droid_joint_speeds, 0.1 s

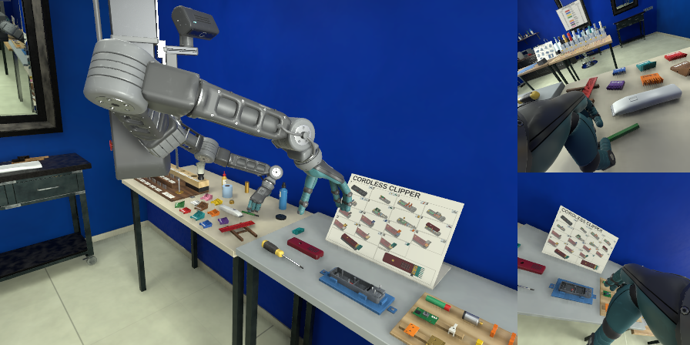R joints 38 126 -49 124 106 -34 8, 392 -509 1217, 0 0 -100, 100 0 0, 96, tips 15 -12 123, 21 106 124, 4 106 125, -13 107 122. L joints 51 16 -56 41 76 -104 -119, 499 207 880, -14 17 -97, 79 61 -1, 12, tips 18 -28 106, 18 -66 108, 6 -43 74, -10 -40 67. Torso joints 497. Base. Camera -50 -1126 1534, 38 88 -30, 92 -39 3

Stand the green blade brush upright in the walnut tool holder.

[0.00, 0.00, 0.00, 0.00, 0.00, 0.00, 0.00, 0.00, 0.000, 0.000, 0.000, 0.000, 0.000, 0.000, 0.000, 0.000, 0.000, 0.000, 0.000, 0.000, 0.01, -0.02, -0.02, -0.04, -0.02, 0.00, -0.05, 0.88, 0.000, 0.000, 0.000, 0.000, 0.000, 0.000, 0.000, 0.000, 0.000, 0.000, 0.000, 0.000, 0.000, 0.000, 0.000, 0.00]
